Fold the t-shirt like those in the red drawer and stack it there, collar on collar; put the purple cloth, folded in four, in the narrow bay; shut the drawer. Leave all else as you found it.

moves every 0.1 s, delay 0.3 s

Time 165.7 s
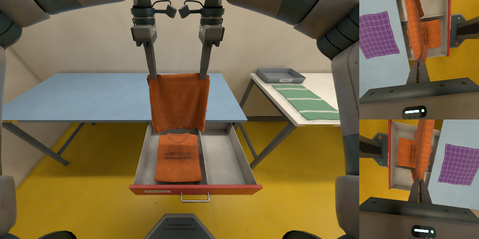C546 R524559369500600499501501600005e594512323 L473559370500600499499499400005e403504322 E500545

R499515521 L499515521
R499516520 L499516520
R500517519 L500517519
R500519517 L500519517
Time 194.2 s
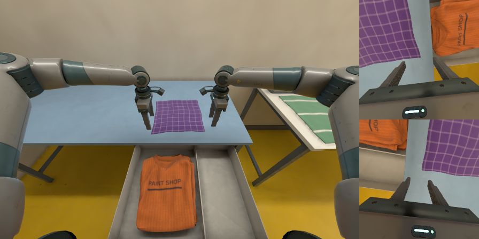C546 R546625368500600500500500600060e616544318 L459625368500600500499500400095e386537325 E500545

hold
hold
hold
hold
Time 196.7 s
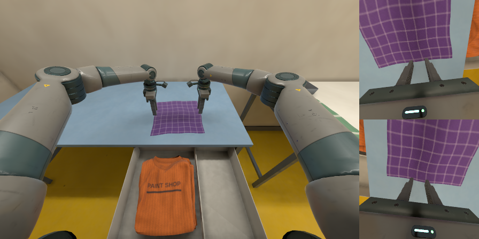C546 R535637405500600499498501600040e584556336 L460637402500600499503499400040e408551337 E500545

hold
hold
R500499499
hold
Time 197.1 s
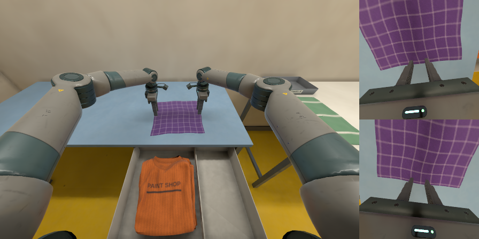C546 R535643409500600499498501600040e578560337 L460643407500600500503500400040e413555338 E500545

hold
R500501499 L500501498e506501502
R500504499 L500504499
R500508500 L500508499
R501512500 L500511499
R501514500 L500514499
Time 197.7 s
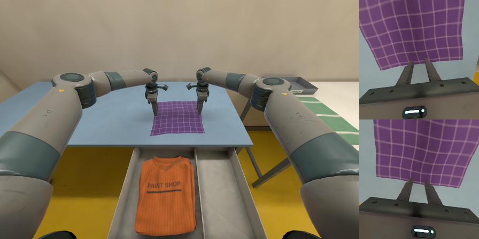C546 R535643410500600500497500600040e578560337 L460643407500600500503500400040e413555338 E500545

R501515500 L500515499
R501514499 L500514499
R501512499 L500512499
R501509499 L500509499
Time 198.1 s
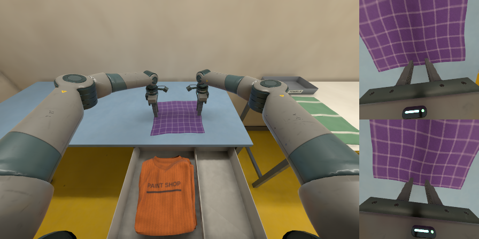C546 R535647410500600500498500600040e577562337 L460647407500600500503500400040e413556338 E500545

R501507499 L500507499
hold
R500502499
hold
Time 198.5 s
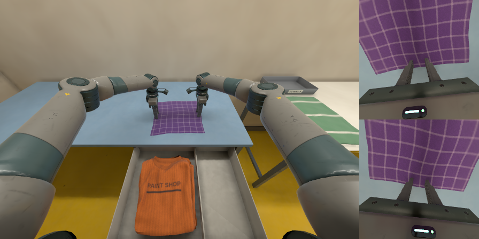C546 R535651410500600500497500600040e576565337 L460651407500600500503500400040e414559338 E500545

hold
hold
R500501499500500500497 L500501499500500500497
R500501498500500500496
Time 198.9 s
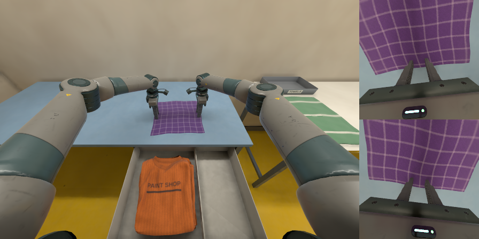C546 R535651411500600500498500600040e576565337 L460651408500600500503500400040e414560339 E500545

L500501499500500500497
R500501498500500500497
L500501498500500500497
R500501498500500500497
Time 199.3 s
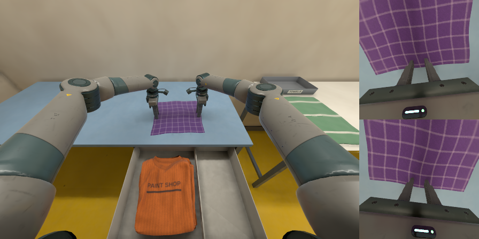C546 R535651411500600500498500600037e575565337 L460651408500600500503500400035e415560339 E500545

L500501498500500500497
R500501498500500500497
L500501499500499500497
R500501499500500500497
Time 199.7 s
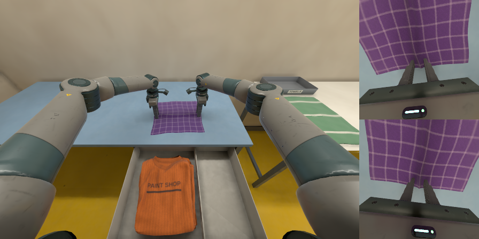C546 R535651411500600500498500600031e575565337 L460651408500600500503500400029e415560339 E500545

L499501499500500500497
R500501498500500500497 L499501499500500500500
L499501499500500500497
R500501498500500500497
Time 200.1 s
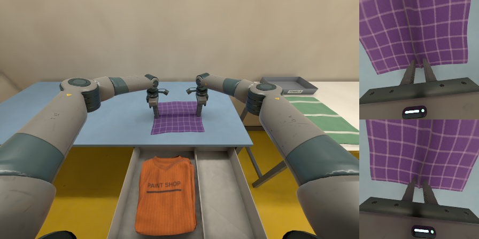C546 R535651411500600500498500600025e575565337 L460651408500600500503500400023e415560339 E500545

L500501498500500500497
R500501498500500500497
L499501498500500500497
R500501498500500500497 L499501499
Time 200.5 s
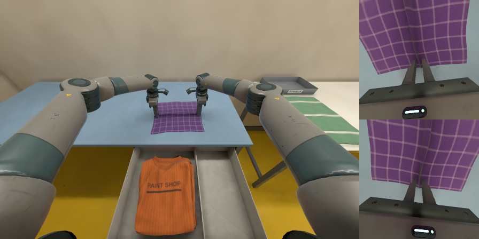C546 R535651411500600500498500600019e575565337 L460651408500600500503500400017e415560339 E500545

L499501499500500500497
R500501499500500500497
L500501499500500500497
R500501498500499500497
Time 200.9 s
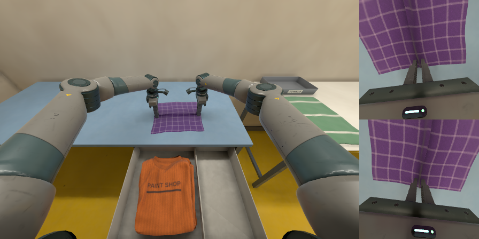C546 R535651411500600500498500600014e575565337 L460651408500600500503500400012e414560339 E500545

L500501499500500500497
R500501498500500500497
hold
hold
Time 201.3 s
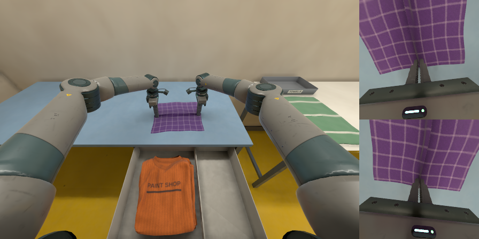C546 R535651411500600500497500600006e575565337 L460651408500600500503500400002e415560339 E500545

hold
hold
R500501498500500501508
hold
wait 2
